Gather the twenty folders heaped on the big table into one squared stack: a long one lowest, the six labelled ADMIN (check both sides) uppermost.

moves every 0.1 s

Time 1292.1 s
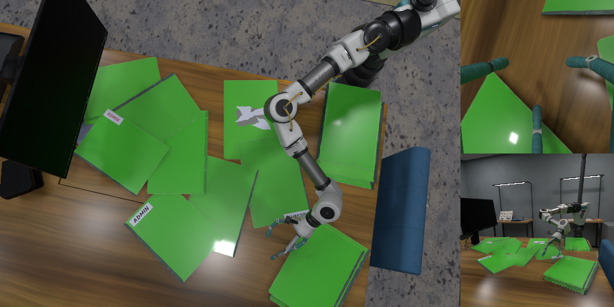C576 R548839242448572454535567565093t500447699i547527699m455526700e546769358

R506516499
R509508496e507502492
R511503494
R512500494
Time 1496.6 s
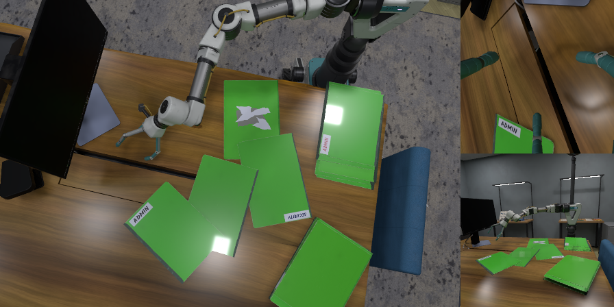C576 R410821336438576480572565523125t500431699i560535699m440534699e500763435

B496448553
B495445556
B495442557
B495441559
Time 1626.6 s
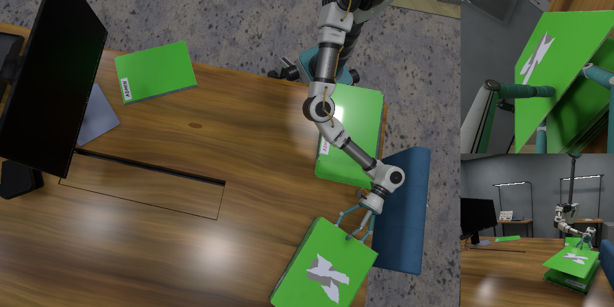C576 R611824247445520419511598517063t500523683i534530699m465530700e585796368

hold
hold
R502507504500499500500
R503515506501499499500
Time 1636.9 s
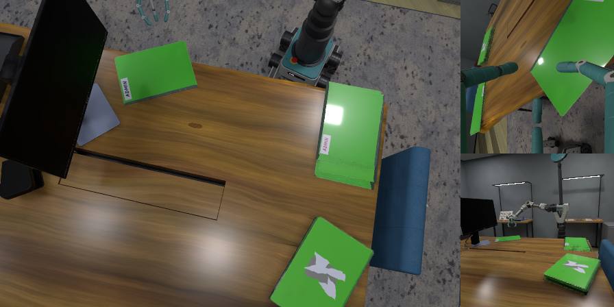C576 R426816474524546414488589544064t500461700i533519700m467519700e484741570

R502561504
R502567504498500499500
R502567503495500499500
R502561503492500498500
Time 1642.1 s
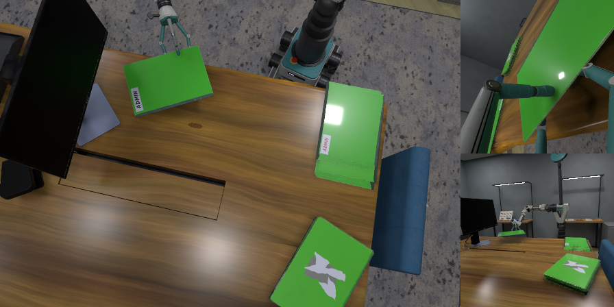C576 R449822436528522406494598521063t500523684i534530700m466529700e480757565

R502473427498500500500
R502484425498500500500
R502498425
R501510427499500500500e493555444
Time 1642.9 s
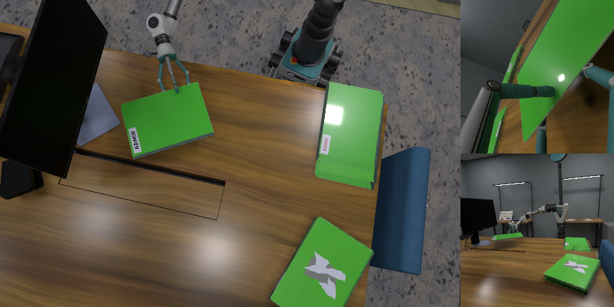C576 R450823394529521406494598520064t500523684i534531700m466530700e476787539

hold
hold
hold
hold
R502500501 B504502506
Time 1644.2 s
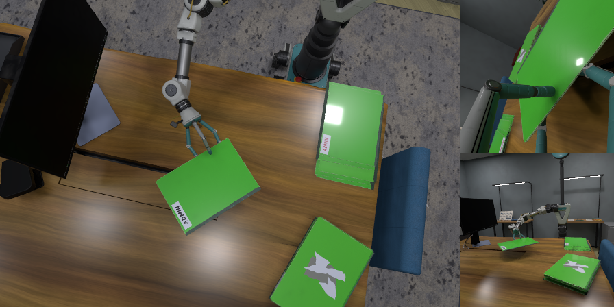C576 R491823323553521418489598518064t500523684i535531700m466530700e476788469

B548522576
R502499501 B547521575
B545520572
B542518566
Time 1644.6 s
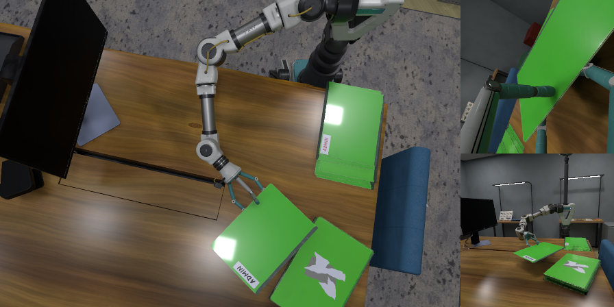C576 R538823276571521432485598515064t500523684i535531700m466530700e490788415

B537516559
B532514551
B526511541
B518508529
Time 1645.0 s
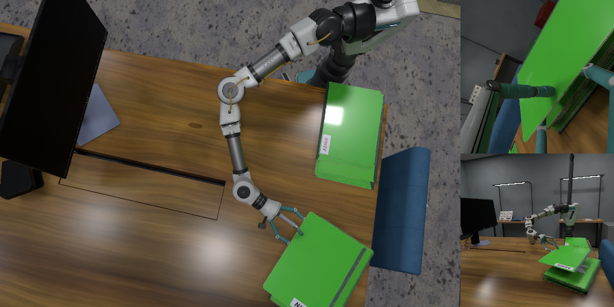C576 R577823251580521444483598512064t500523684i535531700m466530700e507788380

B510504517
hold
hold
hold
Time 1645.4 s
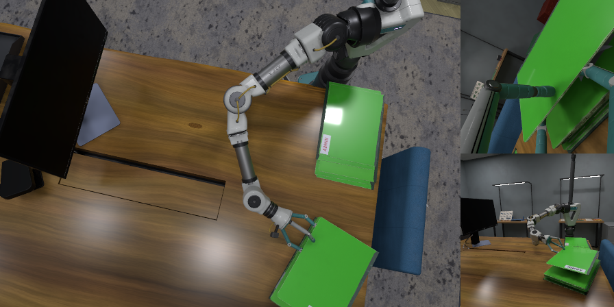C576 R584823247582521447483598512064t500523684i534531700m466530700e511788374

hold
hold
hold
hold
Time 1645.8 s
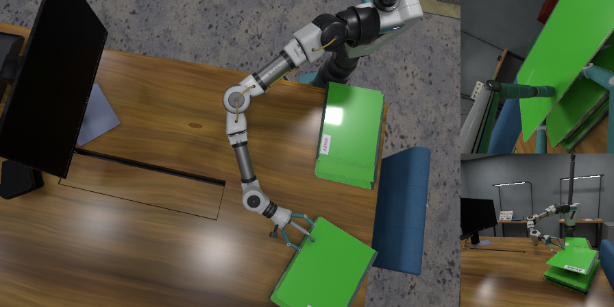C576 R584823247582521447483598512064t500523684i534531700m466530700e511788374

hold
R501507500500500502500
R501515498500501504500
R501522497501501505500
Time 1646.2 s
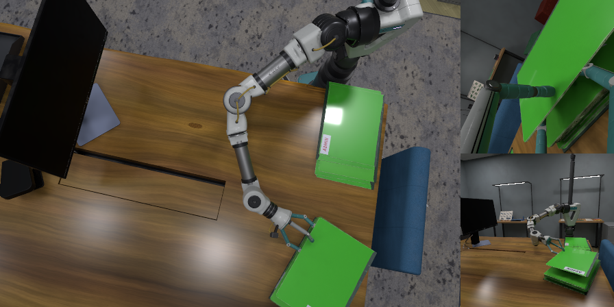C576 R584826246581523446480597512064t500523684i534531700m466530700e511788373

R500524497501501505500
R500522499
R500518500
R501512501
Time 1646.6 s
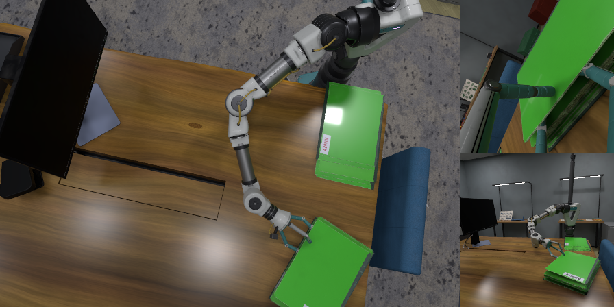C576 R583834245580527446477596513064t500523684i534531700m466530700e513791372

hold
hold
hold
Rt500485509i503502500m497502500
Rt500481510i505503500m496503500
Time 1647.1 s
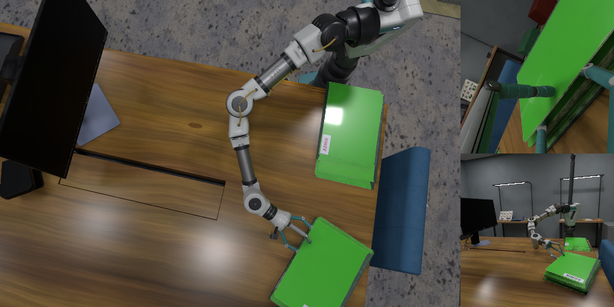C576 R583835245580527446477596513063t500522685i535531700m466530700e514792372

Rt500481510i506503500m494504500
Rt500483508i505503500m497502500
Rt500496502i502500500m501499500
Rt500502499i498498500
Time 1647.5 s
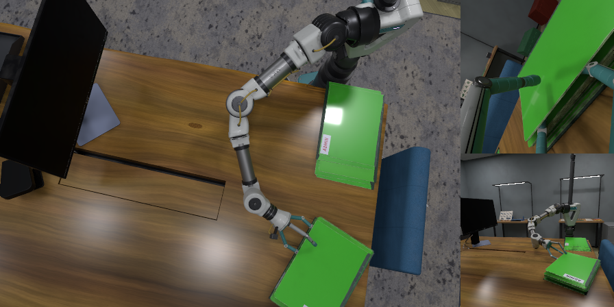C576 R583835245580527446477596513058t500498697i540535700m461533700e514792372

Rt500507497i493495500m503498500
Ri495497500
Ri495497500
Ri497498500
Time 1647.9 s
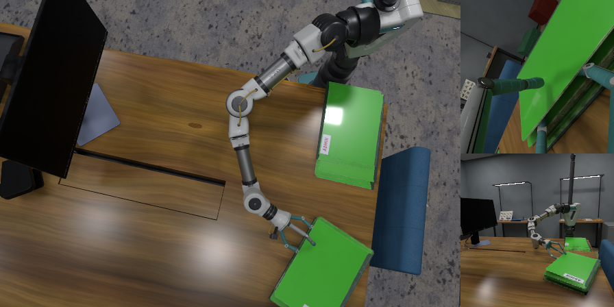C576 R583835245580527446477596513054t500505694i536532700m464531700e514792372

Ri498498500
Ri500499500
Ri503500500
Ri505501500
R502499501503500504500t500463505i491482499m509485499
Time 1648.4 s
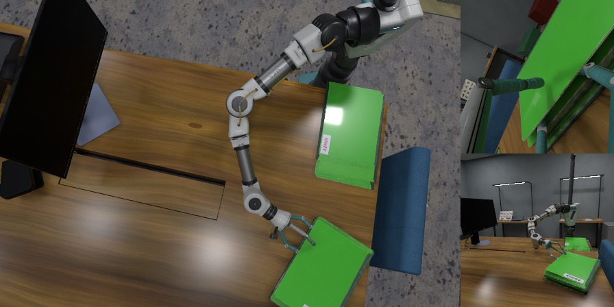C576 R583835245580527446477596513055t500505694i537532700m464531700e514792372

R503497501508500510500t500457506i490485499m504487500
R502495501512500517500t500461504i496487499m498493500
R500494501515500520500t500477501i509498500m489504500
R495495503514501519500t500483500i518504500m486508500
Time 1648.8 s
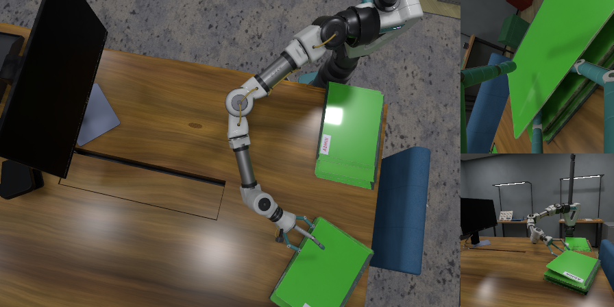C576 R584835246573547451460588526072t500455700i535517699m462522700e513783369

R488495507510501514500i518506500
R483495512507501510500i514507499
R480491515505500508500i508505499
R481481515505500507500i504504500
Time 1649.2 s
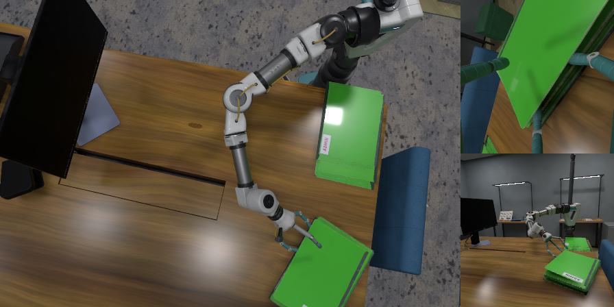C576 R577833249566560455450580533096t500447700i552526699m454527700e511775369

R483467513504499507500i501503500
R486460511504500506500i496501501
R489462509503500505500i494500501
R493473507
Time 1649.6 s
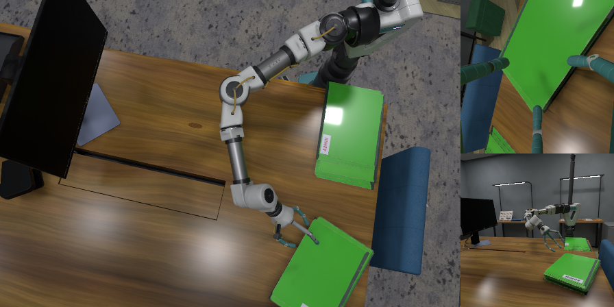C576 R572822253562566457445575537095t500447700i548527700m454527700e508768371

R496485504i497499500
R499494503501500501500
hold
hold
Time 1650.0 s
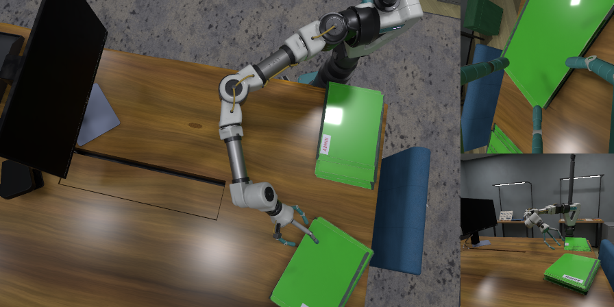C576 R571819253561567458444574537093t500447700i546527700m454527700e507766372

R501500501
R500502500
R496510494498499497500
R492521486496499494500
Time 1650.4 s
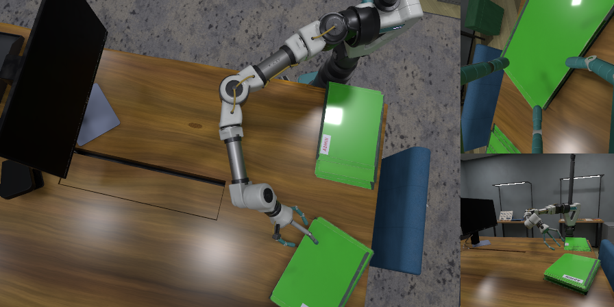C576 R571821252563566458445575536093t500447700i546527700m454527700e508767371

R488532479495498492500
R487538477494498491500e517527482
R491535482495499493500
R496530489496500496500
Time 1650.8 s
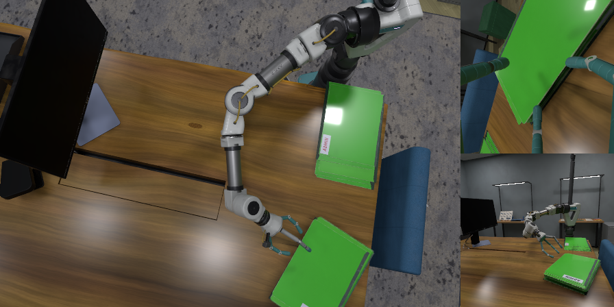C576 R567832245570557456452582531093t500447700i546527700m454527700e512775366

R501523494
R505518496
R508512496
R509506496
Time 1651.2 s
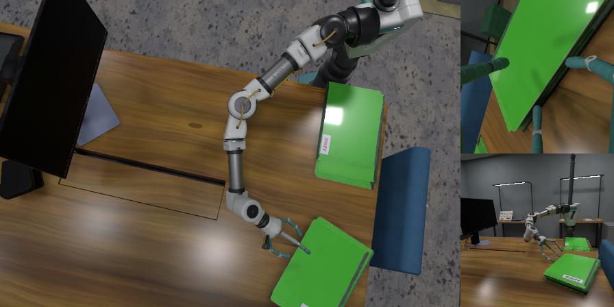C576 R569838242570556455453583530093t500447700i546527700m454527700e515779364

R509502496
R508500497
R507500498
R506500498
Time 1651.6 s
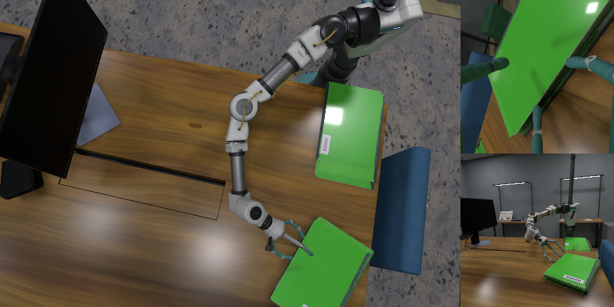C576 R571838241570556455453583530093t500447700i546527700m454527700e516780363

R505500498
R505499498
hold
hold
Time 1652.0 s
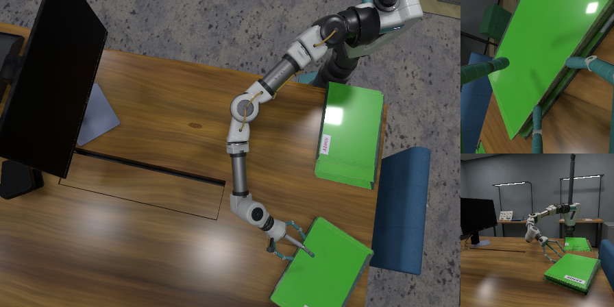C576 R572838240570556455453583530093t500447700i546527700m454527700e517780362

hold
hold
hold
R502500501
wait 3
R497490504500500499500t500494500i506503500m495502500
R493479507500501499500t500488500i512506500m490505500
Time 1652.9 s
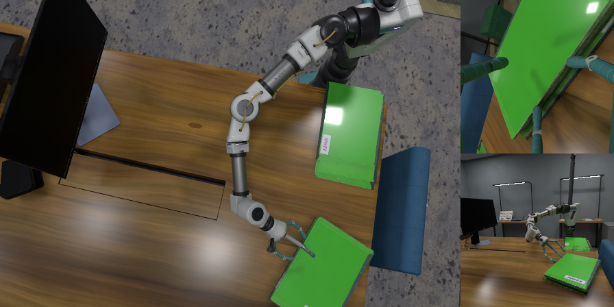C576 R572837240570556455453583530100t500444700i549528700m451528700e517780362

R490460509t500484500i515508500m487507500
R492450508499502499500i509505500
R500453502496508495500
R508465497492516490500
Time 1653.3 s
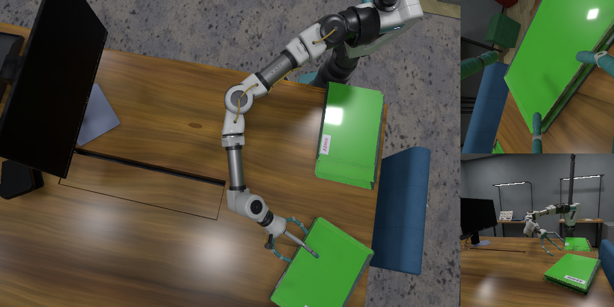C576 R570821241569552450458585531126t500430700i560534700m440534700e512774367

R513481494489521487500
R515492493488522487500e487510523
R517500491488523488500e493519519
R523504490489525491500
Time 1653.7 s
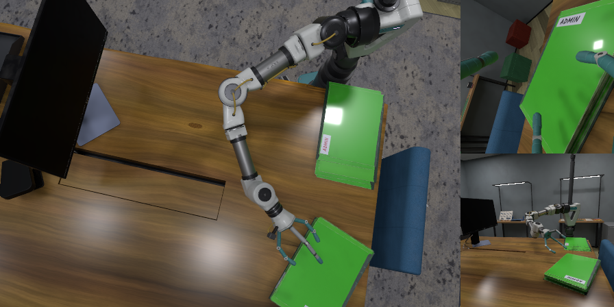C576 R575816236560534427479594526126t500430700i560534700m440534700e507776375

R528506491492529494500
R533503493499531499500e514537496
R536500495508531503500e520520479
R539498498517529506500
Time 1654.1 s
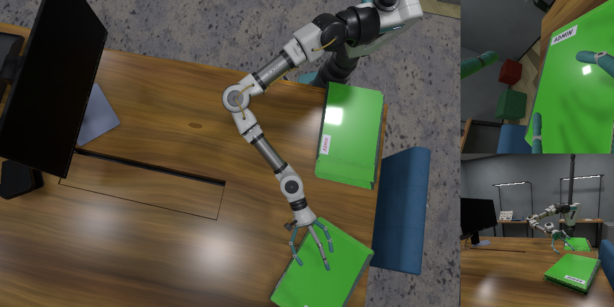C576 R584817232533533412490594532126t500430700i560534700m440534700e510788374

R542500501524526507500
R542500503529524507500
R542499503532523506500
R542498503533523504500
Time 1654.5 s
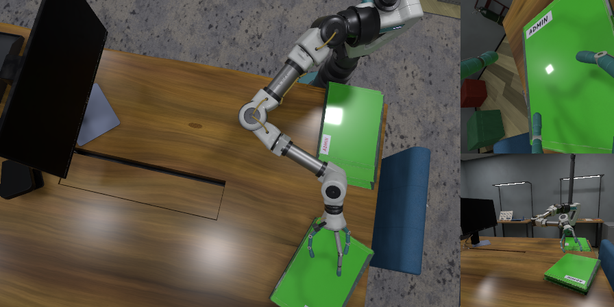C576 R596819233506562422498578562126t500430700i560534700m440534700e525787356

R541497502533523501500
R538497501531521499500
R533497501527519498500
R524498502520514498500
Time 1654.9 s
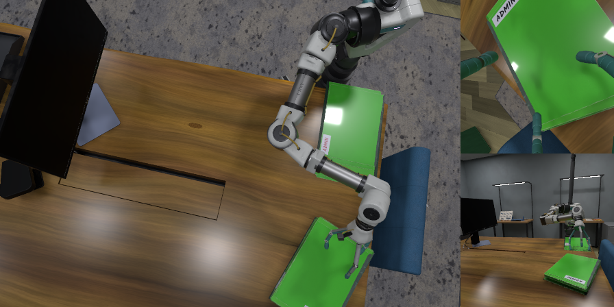C576 R607820234491585448516553583126t500430700i560534700m440534700e549782338

hold
hold
R500500502501501500500
R500500501
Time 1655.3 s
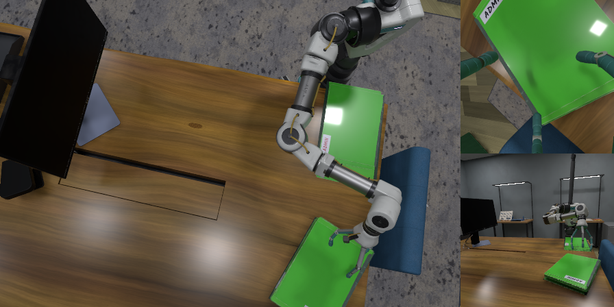C576 R609820235490588454520547586126t500430700i560534700m440534700e557779334

hold
B499500500
B495502500
B486506500
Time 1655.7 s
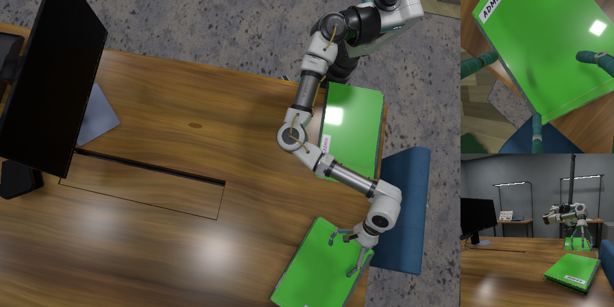C576 R609820236490588454520547586126t500430700i560534700m440534700e557779335

B477511500
B468515499
B460518499
B453521500
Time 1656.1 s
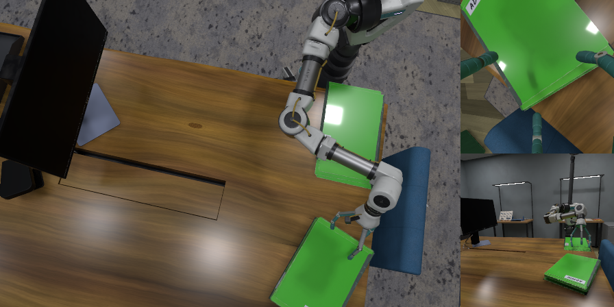C576 R613820253490588454520547586126t500430700i560534700m440534700e560779349

B448523500
B444525499
B440526499
B439527499
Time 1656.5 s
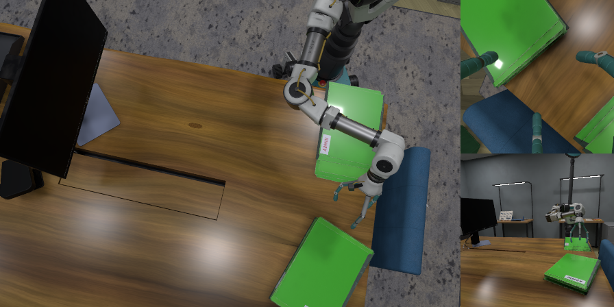C576 R617820280489588454520547586126t500430700i560534700m440534700e565779376

B439527499
B440526499
B442525499
B447524499
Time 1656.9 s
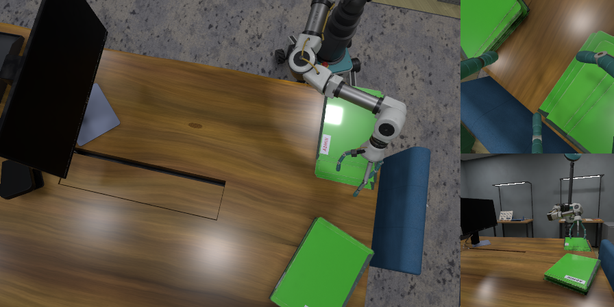C576 R622820308489588454521547586126t500430700i560534700m440534700e570779405

B453521500
B459518500
B466515500
B475512499
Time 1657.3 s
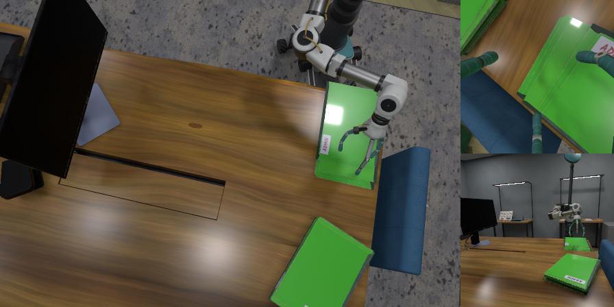C576 R625820327489588454521547586126t500430700i560534700m440534700e573779425

B484507499
B492503500
hold
hold
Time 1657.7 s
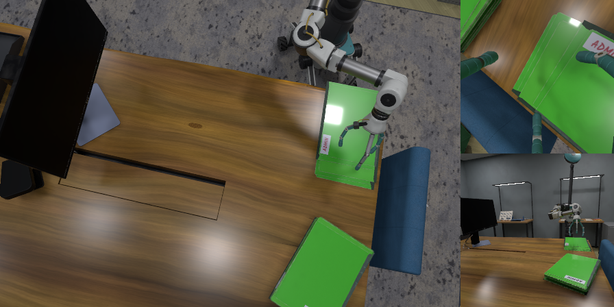C576 R626820330489588454521547586126t500430700i560534700m440534700e574780430

hold
hold
hold
hold
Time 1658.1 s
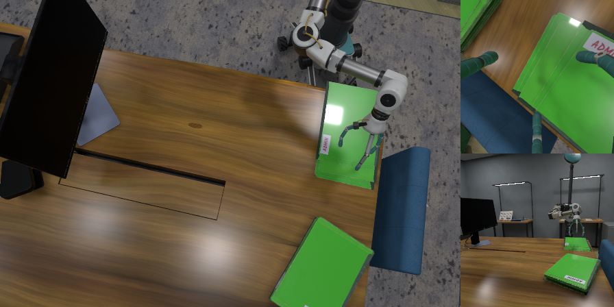C576 R626820330489588454521547586126t500430700i560534700m440534700e574779430

hold
hold
R500513495
R499526489
R498542482500499500500
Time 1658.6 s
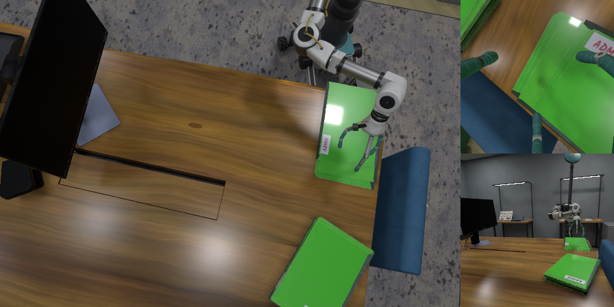C576 R626823328489588454521547586126t500430700i560534700m440534700e575781430

R498549478
R498547481500499501500
R499541486
R499531493
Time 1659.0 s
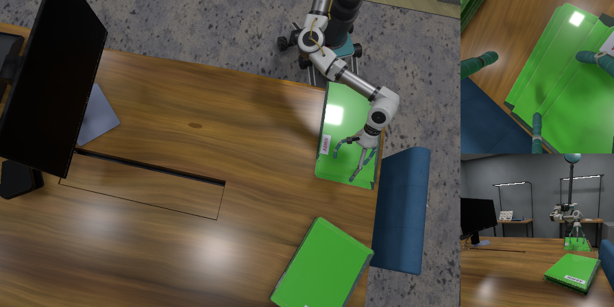C576 R625839321489589455520546586126t500430700i560534700m440534700e580786429

R499523498
R500514501
R501507502
R502502506
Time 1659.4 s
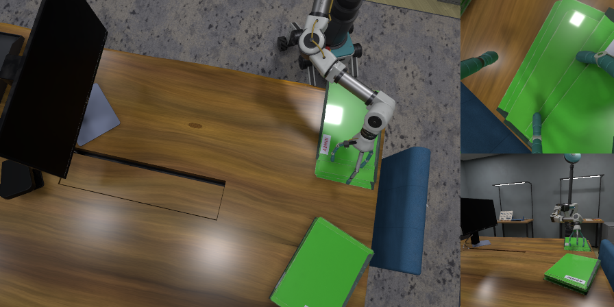C576 R625845321489588454520547586126t500430700i560534700m440534700e581788430

R503501513
R505501521m499502500
R507501527
R508501533500500500500
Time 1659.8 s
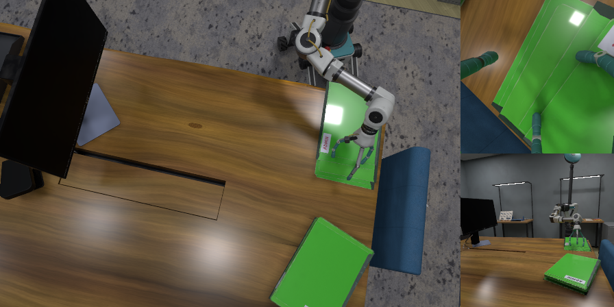C576 R626845326489588454520547586125t500430700i560534700m440533700e577789432

R509501538i499502500
R509501540m500503499
R509500538
R507495529
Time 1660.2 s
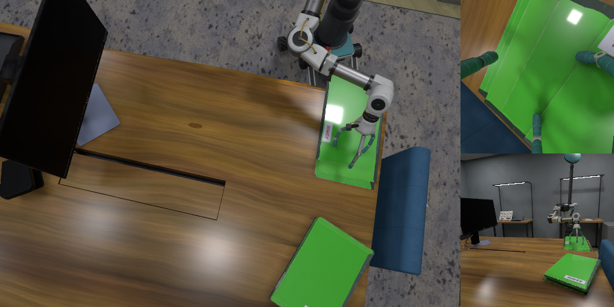C576 R629845338489588454520547586126t500430700i560534700m440535699e571792435

R506489520
R510479519498498500500
R517474525495496501500i501500500m500499501
R530480540490493502500
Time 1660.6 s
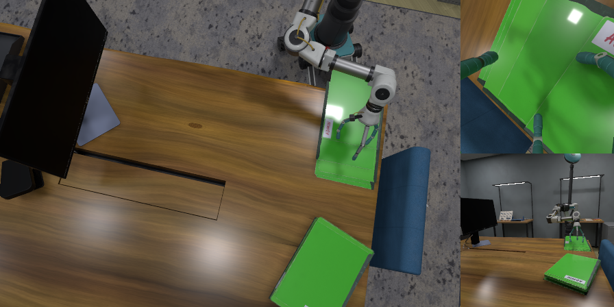C576 R632839345490587452518549585126t500430700i559535700m440536699e568792436

R541491553486490503500
R548501561484488503500m500499500
R550504564483487502500
R551504565482487501500
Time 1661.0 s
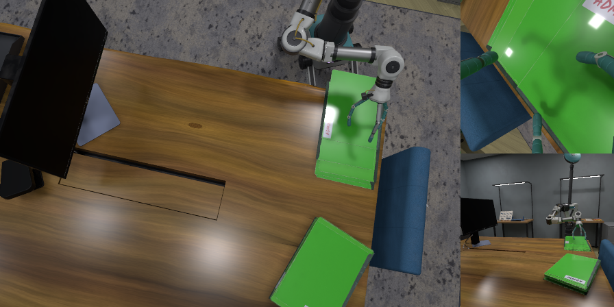C576 R646837363495577436506564577126t500430700i560535700m440535700e566797440

R551504565482486500500
R551505565482486499500
R551505564482486499500
R549505563483487498500e521524506
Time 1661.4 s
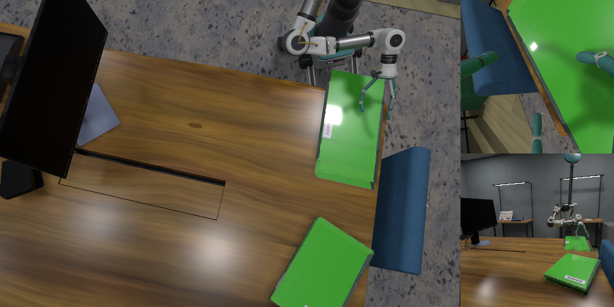C576 R664837383506562422495579562126t500430700i560535700m440535700e571807443

R547504559484488498500
R538504549486490497500
R529503537490492498500
R517503522494495498500
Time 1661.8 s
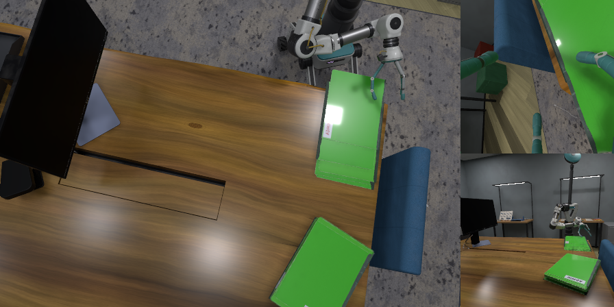C576 R678837400518548414490588547126t500430700i560535700m440535700e578814445

R509501511
R503501504499499500500
hold
hold
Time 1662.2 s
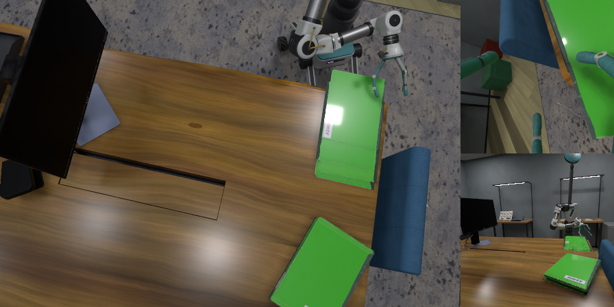C576 R680837403520546413490589544126t500430700i560535700m440535700e579815445

hold
hold
R500501500
R500502500
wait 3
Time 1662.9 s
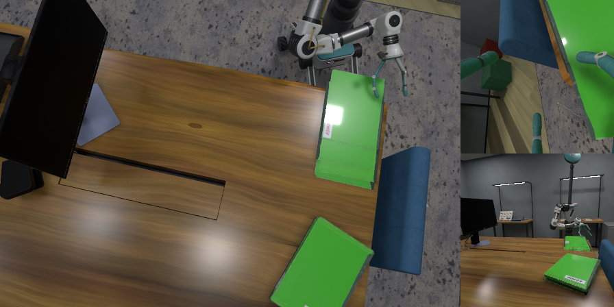C576 R680838402520546413490589544126t500430700i560535700m440535700e579815445

B500501499
B496505492
B488512478
B480521462
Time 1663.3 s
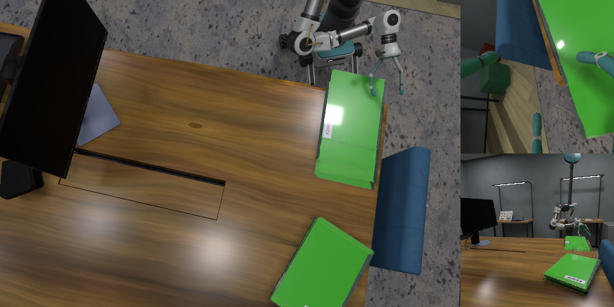C576 R676838405516546413492589545126t500430700i560535700m440535700e578815450

B474530449
B470536440
B467539434
B466540431
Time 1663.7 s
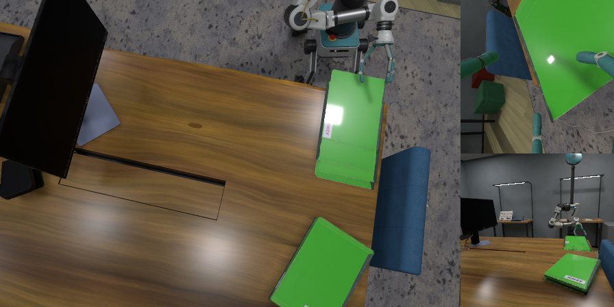C576 R664838419499546411500589546126t500430700i560535700m440535700e576816479

B467538432
B470534439
B474529449
B480522461
